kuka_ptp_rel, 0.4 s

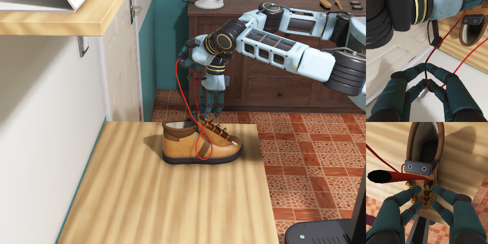R joints 100 16 -102 67 -78 74 -50, 588 -38 164, 13 15 -98, 17 -98 -12, 20, tips 18 -18 131, 19 18 131, -19 18 131, -19 -18 131. L joints 111 22 -100 64 -56 43 124, 671 -11 364, 47 -67 -58, 21 72 -66, 0, tips 18 3 132, 19 -8 132, -19 -5 132, -19 5 132. Torso joints 673. Base. Camera 798 1208 875, -8 -85 -51, -100 10 0

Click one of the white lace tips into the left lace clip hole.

R: PTP_REL {A1 5.06, A2 6.51, A3 -3.58, A4 16.23, A5 -7.58, A6 -7.94, A7 11.50}
R: GRIP(23.7)
R: SET_thumb({thumb_x 0.0, thumb_y -1.9, thumb_z 0.0})
R: SET_index({index_x 0.0, index_y 1.8, index_z 0.0})
R: SET_middle({middle_x 0.0, middle_y 1.8, middle_z 0.1})
R: SET_ring({ring_x 0.0, ring_y -1.8, ring_z 0.0})
L: PTP_REL {A1 -1.29, A2 -2.05, A3 0.88, A4 -4.19, A5 0.76, A6 1.09, A7 -2.37}
